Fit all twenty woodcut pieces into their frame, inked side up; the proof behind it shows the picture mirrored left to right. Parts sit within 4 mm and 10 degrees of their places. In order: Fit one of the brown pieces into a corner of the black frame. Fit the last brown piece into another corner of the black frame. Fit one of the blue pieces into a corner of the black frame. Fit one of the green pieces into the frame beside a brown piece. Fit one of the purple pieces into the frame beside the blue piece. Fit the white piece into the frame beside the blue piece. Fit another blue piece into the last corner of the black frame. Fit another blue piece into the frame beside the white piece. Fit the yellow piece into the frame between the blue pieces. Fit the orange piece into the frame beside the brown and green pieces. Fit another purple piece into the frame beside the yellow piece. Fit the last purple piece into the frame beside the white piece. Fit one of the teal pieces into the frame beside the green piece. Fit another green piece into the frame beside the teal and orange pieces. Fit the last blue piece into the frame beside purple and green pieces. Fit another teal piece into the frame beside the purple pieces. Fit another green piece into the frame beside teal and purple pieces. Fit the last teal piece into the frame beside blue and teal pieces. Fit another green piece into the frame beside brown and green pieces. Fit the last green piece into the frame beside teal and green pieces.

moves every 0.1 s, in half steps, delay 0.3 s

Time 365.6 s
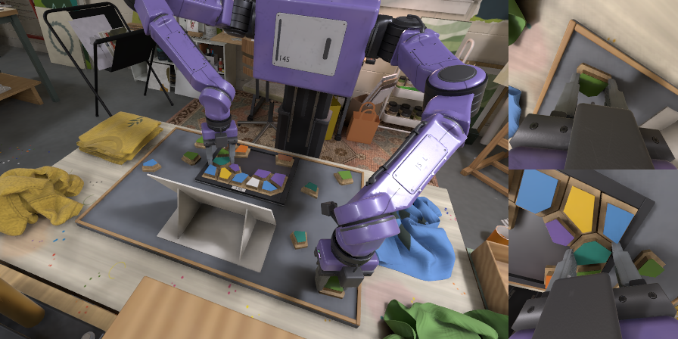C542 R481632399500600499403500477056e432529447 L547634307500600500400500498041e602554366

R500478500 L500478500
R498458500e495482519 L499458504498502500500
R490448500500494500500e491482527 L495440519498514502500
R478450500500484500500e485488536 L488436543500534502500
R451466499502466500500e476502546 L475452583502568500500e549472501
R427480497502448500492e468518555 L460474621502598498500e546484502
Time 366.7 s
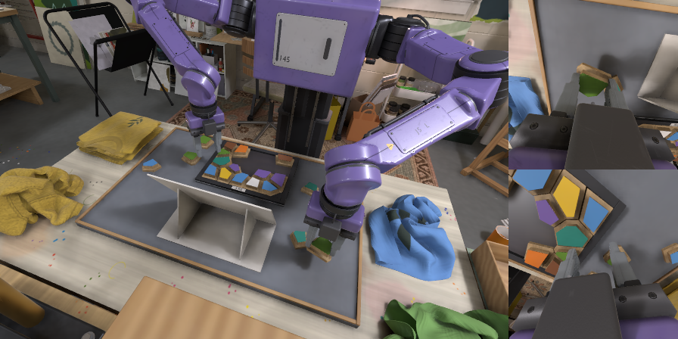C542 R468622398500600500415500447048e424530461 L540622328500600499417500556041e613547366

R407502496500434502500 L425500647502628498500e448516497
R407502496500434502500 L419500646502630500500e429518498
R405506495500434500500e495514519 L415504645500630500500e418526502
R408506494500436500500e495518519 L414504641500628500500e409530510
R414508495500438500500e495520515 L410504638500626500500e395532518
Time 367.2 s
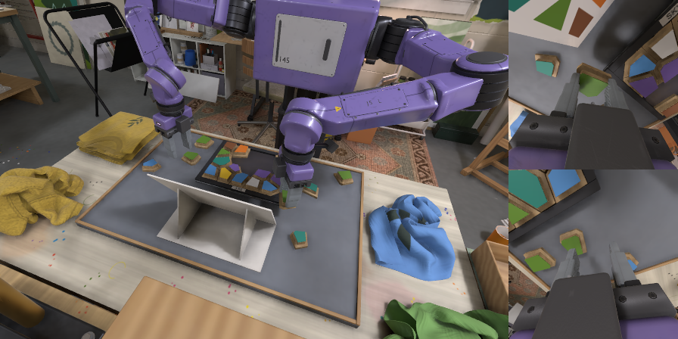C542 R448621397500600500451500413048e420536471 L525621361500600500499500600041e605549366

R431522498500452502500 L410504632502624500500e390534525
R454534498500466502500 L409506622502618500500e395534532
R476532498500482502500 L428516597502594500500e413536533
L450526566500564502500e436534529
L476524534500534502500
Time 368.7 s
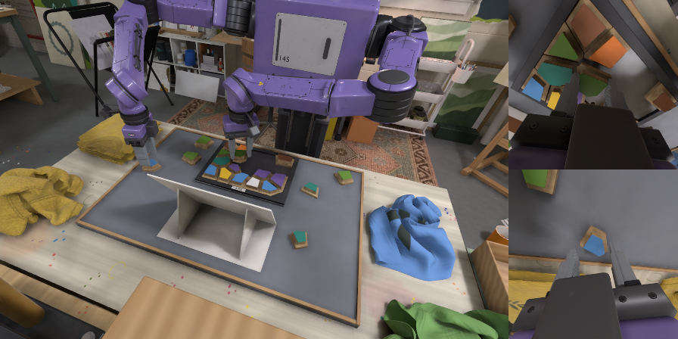C542 R427629396500600500498500400048e419542473 L497628402500600500597500523041e575561373

R500518500 L498508502500502500500
R500512500 L498504502
L497504504
R500502500500502500483 L498502502500500500503
hold
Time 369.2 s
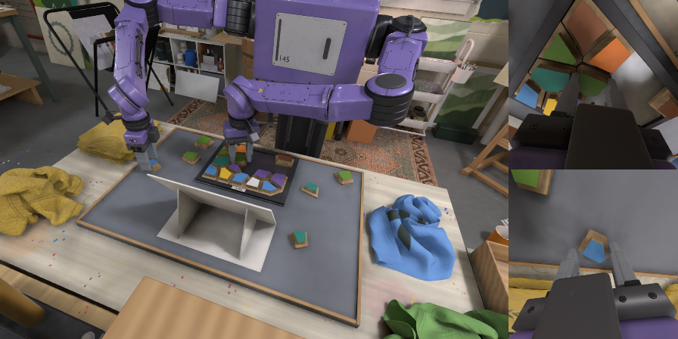C542 R427633396500600500498500400048e419543472 L496632402500600500597500523041e574563374

hold
hold
R502498500 L500496500
R502480500 L500478500e500492498
R504458501 L502458500500498500500e505484495
R516440499500508500500 L513448494500486500500
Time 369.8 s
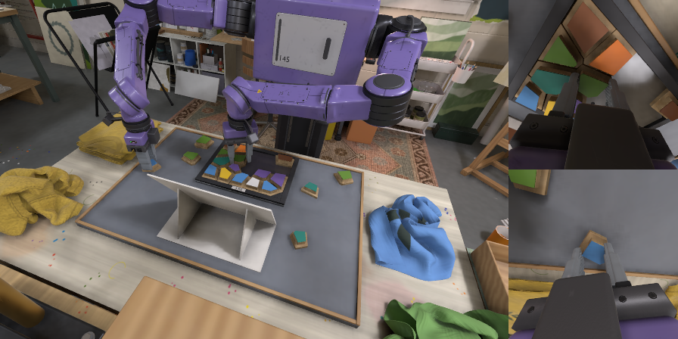C542 R427634396500600500497500400033e419543472 L496632402500600500597500522044e574563374

R541436499500520500500 L529450487500468500500
R584452497500540500500e505478493 L559464468500434500500e557456474
R621470493500560500500e510474469 L585478454500404500508e583454466
R648488492500572498500e515470448 L603488445500382500500e602456465
R656492491500578498500e525462429 L610492442500374500500e610456475
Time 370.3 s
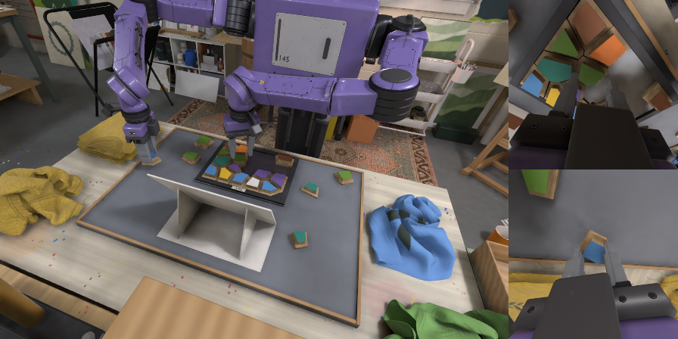C542 R431624396500600499490499401033e420539473 L499624401500600500594500533044e579557371

R658496493500580498500e533460418 L612496443500372498500e612460485
R658498493500580500500e545456406 L610500442500374498500e613462492
R658502493500580500500e557456398 L610502442502374498500e614468500
R656504493500578498500e569454396 L610504442502374500500e614472510
R654506493500576498500e581460397 L608506442500374500500e611478516
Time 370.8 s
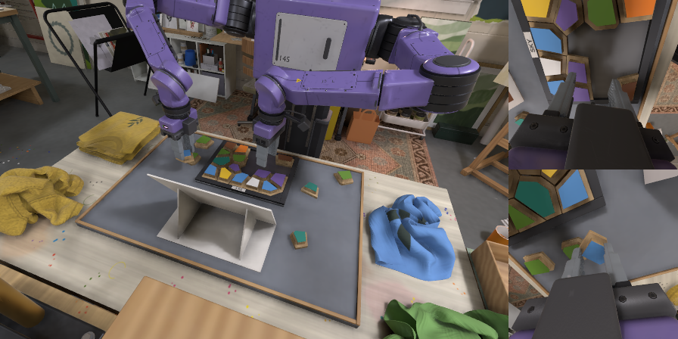C542 R463621394500600499440499420033e425531459 L521621389499600500535501594052e602548366

R645510493500572498500e588468402 L601510447500382498500e602484520
R617518494500558498500e579482419 L580524459500408498500e576498518
R582526496498542498500e559496441 L556536471500436498500e549510513
R543524497498522498500 L529532487500466498500
L509518494
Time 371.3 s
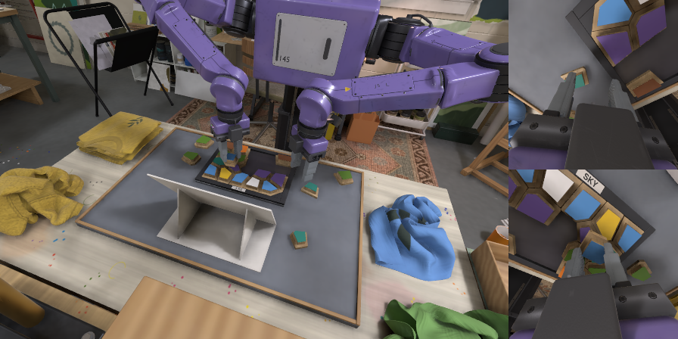C542 R495622393499600500406499465033e443523437 L544622377499600500446500584052e625543369

hold
hold
hold
R502510498500502500500 L500506502
R501520496 L500514502500502502500
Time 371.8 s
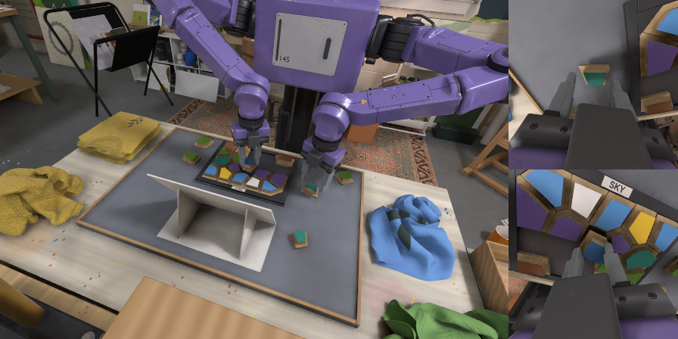C542 R503626393500600500402500478033e447523433 L549627374500600500429500571052e628545370

R501526496 L500520502
R498526498 L500522502
R500520500 L500524500
R500512500 L500522502
R498506500 L500518500
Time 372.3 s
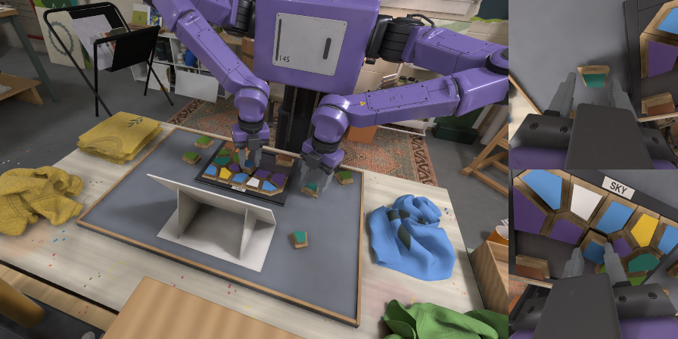C542 R503629392500600500402500479033e448525431 L549630375499600500430500571052e628546369

R498504500 L500512500
R498504500500498500500
R500504500500498500503 L500502500500500500483
hold
L500500500
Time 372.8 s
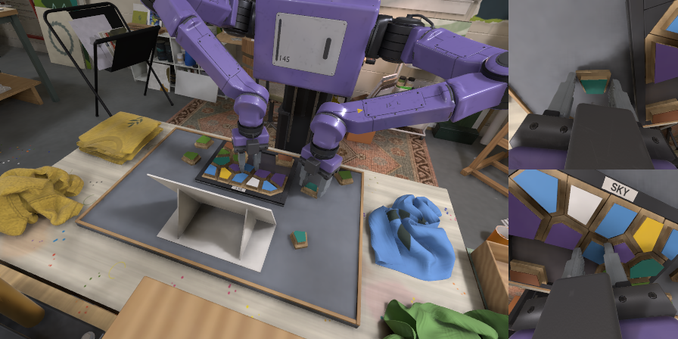C542 R503632392500600500402500479033e448526430 L549634375499600500430500571052e627548369

hold
R500496500 L500496500
R500478500e494490509 L500478500500500500497
R498458502500498500500e491482517 L498458502
R485446514500488500500e476476532 L488440508500496500500
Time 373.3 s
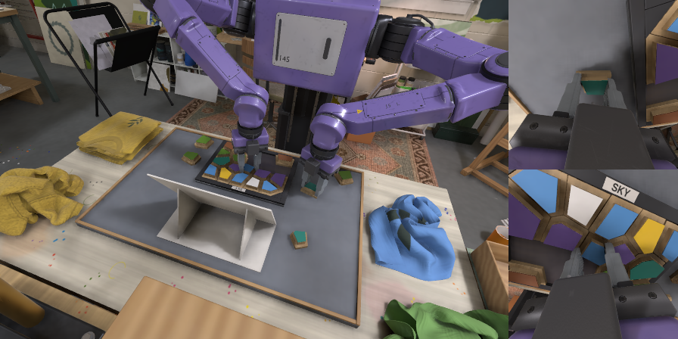C542 R503632392500600500402500478036e448526430 L549634375499600500430500571037e627548369

R466448531500474500500e461476550 L474436518500492500500
R430462561500444500500e426492584 L447450535500484498500
R399478590500418500524e399512620 L420470551500478498500e413478485
R379490611502400500500e387534655 L402488562500472498500e387484482
R373498618502394500500e397552681 L395496567500472500500e380488489
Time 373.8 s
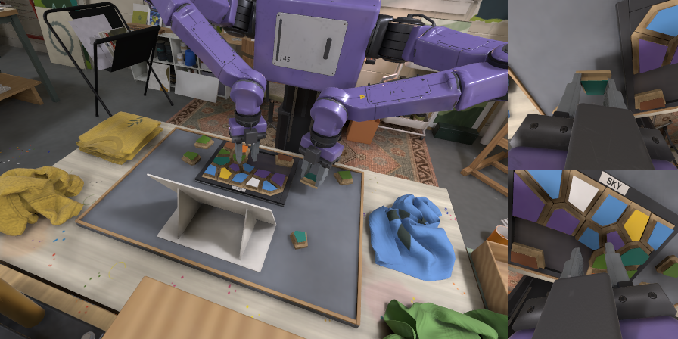C542 R498622396500600499407500464036e441522439 L545623377499600500427499568036e625542369

R376504616502394500500e418570701 L399502565500472502500e381492497
R385510610502400500500e443590709 L408508561500474502500e387496506
R413526588502420502500 L428520548500478502500e411508507
R440540563502444502500 L450528532500484500500
R468536533502470502500 L473526515
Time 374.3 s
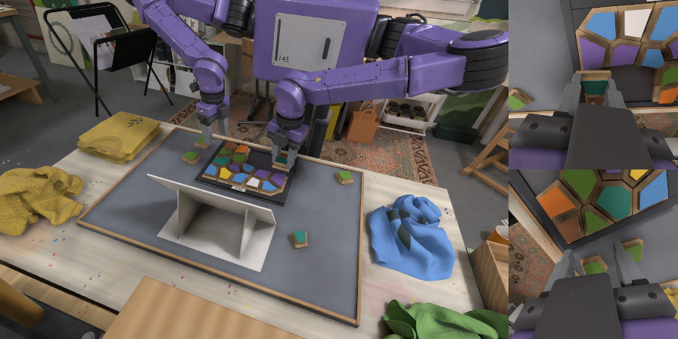C542 R471622420501600499457500410060e420534478 L524622390500600499415500552036e599539367

hold
hold
hold
L502498500500500502500
hold
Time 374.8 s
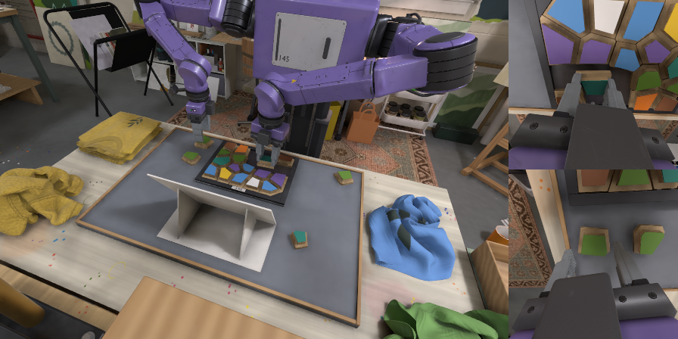C542 R464627428501600500481500402060e419544493 L517626395500600500411501546036e590541368

hold
R500508500 L500510498
R498516502 L500522498502500500500
R497522504 L500528498
R500522502 L500526498
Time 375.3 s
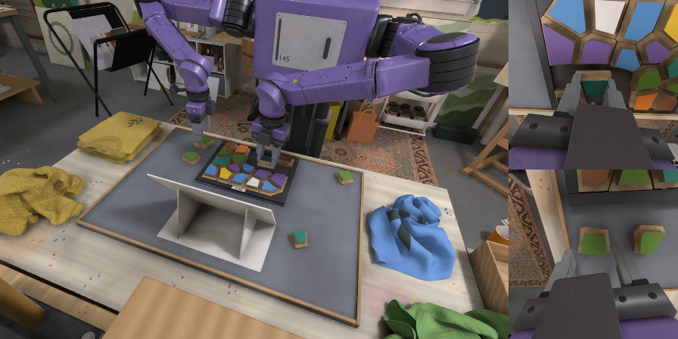C542 R463627428500600500481500402060e419543493 L517626394499600499411500546036e591541367

R500522500 L500518498
R502522500 L500514498
R500518500 L498508498
R500512500
R500506500 L498502500
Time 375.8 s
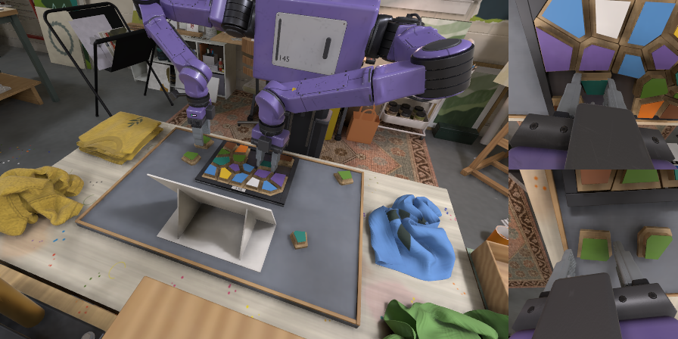C542 R463632428500600500481500402060e419543491 L517631394500600500411499546036e590544367

R500502500500500500483 L498502500500500500503
hold
hold
hold
hold
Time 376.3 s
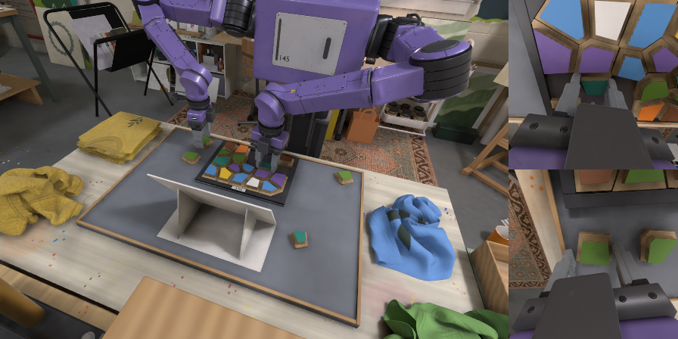C542 R463634428500600500481500402060e418543490 L517632394500600500411499545039e590544367

hold
R500496500 L500496500
R500478500 L500480500e506494499
R502458498 L503460496e510482500
R514440488500508502497 L510448488500498500500e525470498
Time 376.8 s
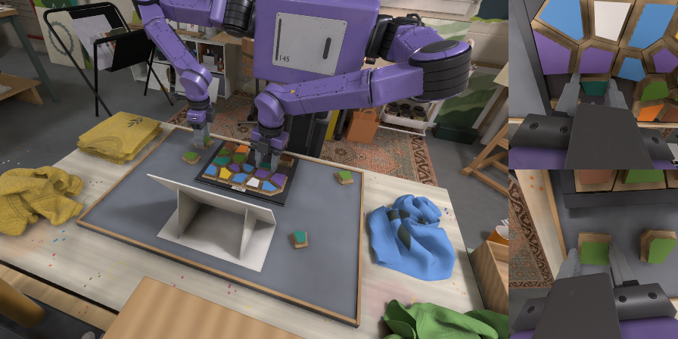C542 R463634428500600500481500402045e418543490 L517632394500600500411499546039e590544367

R529438475500520502500 L519448473500494500500e533472498
R560452446500542502500 L537464442500488500500e554482495
R589472422500562500500 L553480410500482500504e576492493
R616488409500574498500 L561490387500478500500e580496496
R630494409500578498500 L558494380500476500500e571502498
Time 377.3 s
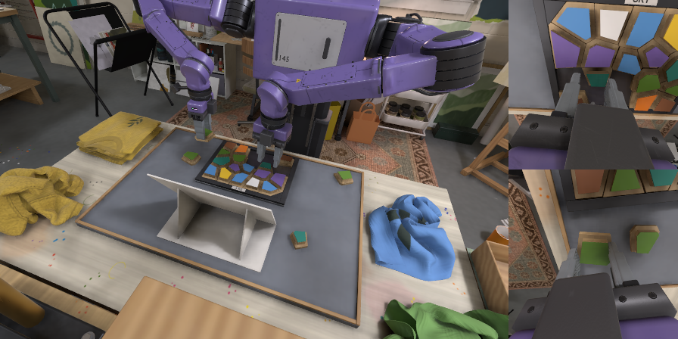C542 R467623425499600500470500404045e419538485 L519623390499600500410499543039e596540367

R637498417500580498500e590452327 L550496379500476498500e559506500
R639498425498580498500e603464346 L540498379500478498500e544510504
R642502434498580498500e613474366 L530502375500478500500e526512501
R643504440498580498500e622478384 L523504372500478500500e512514500
R643506448498578498500e630484399 L514506373498476500500e494516499
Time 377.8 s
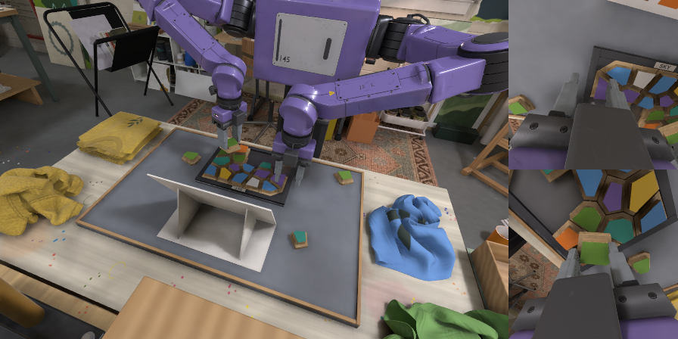C542 R494621406499600501423500436045e435523446 L531621364500600500404500527043e611540366

R640510456498574498500e626490417 L509508380498478500500e480520498
R611518469498558498500e604502439 L503522405498482500500
R578526481498540498500e576510459 L499534435
R540522491498522498500e540508479 L498532467498494500500
Re516506491 L496518487
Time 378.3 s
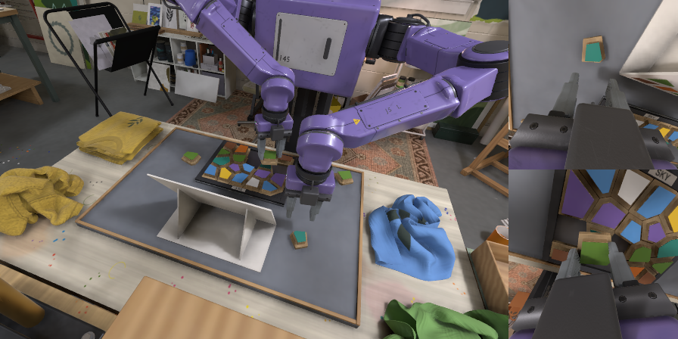C542 R524623395499600501401499486045e462519425 L535623338500600501401500511043e610544366

R502504498
hold
hold
R500512500 L498508502
R502522500 L498514502
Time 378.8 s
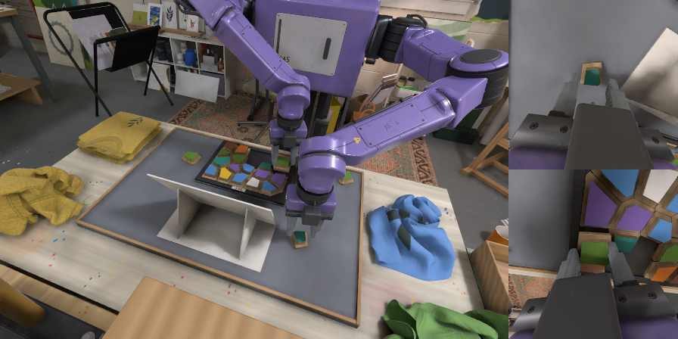C542 R529626394500600500400500496045e467521422 L534627334500600500400500508043e608547366

R502528500498502500500 L498522502
R500524498 L500522502
R500520498 L500522502
R500514498500500500500 L500522502
L500518500
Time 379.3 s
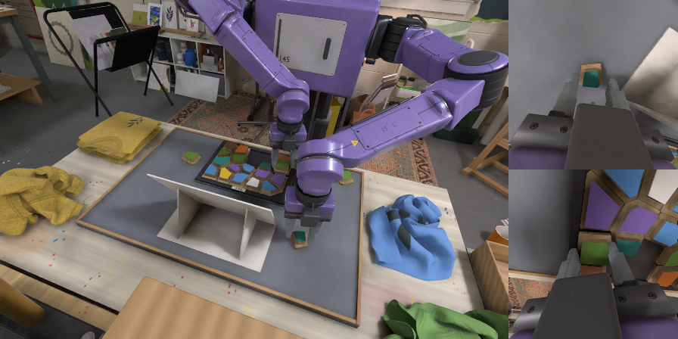C542 R529630394500600499400500497045e469522421 L534630334500600500400500508043e607548366

R500504498 L500512500
hold
R500504500500500500503 L500502500500500500483
hold
hold
